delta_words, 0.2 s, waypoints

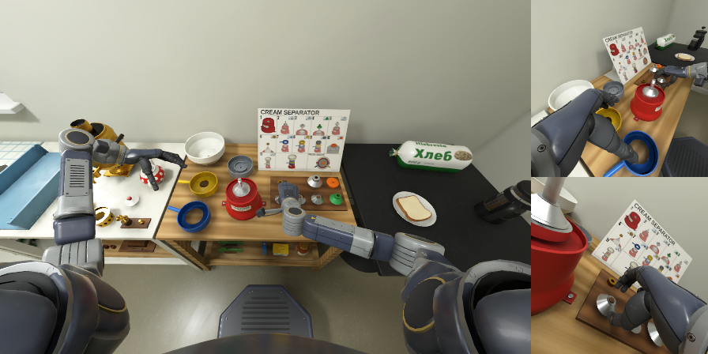R 72 648 400, 1 93 36, 1 -36 93, 47, tips 15 16 124, 24 78 125, 6 78 125, -10 40 66, -21 39 59. L -330 482 379, 48 82 -32, -55 0 -83, 96, tips 15 12 123, 21 -106 124, 4 -106 125, -13 -107 122, -28 -104 102. Base. Head 0 52. Camera 712, 0 79 61, 100 0 0

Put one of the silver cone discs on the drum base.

R down 11 open 1t500500500i500500501m500499500r500500500l500500500 Lt500500500i500500500m500500500 B500500500 E501500
